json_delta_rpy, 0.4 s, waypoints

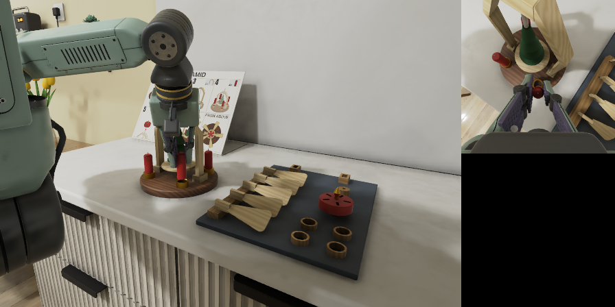R 591 15 94, 39 19 -90, 43 -90 0, 18. Base. Camera 101 -291 268, 89 35 -28, 37 -93 2

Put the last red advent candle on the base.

{"arm": {"position": {"x": 9.5, "y": 6.0, "z": -4.5}, "rotation": {"roll": 0.2, "pitch": -0.1, "yaw": 0.1}, "grip": 0.00}, "base": {"forward": -0.1, "left": 0.1, "turn_left": 0.0}}
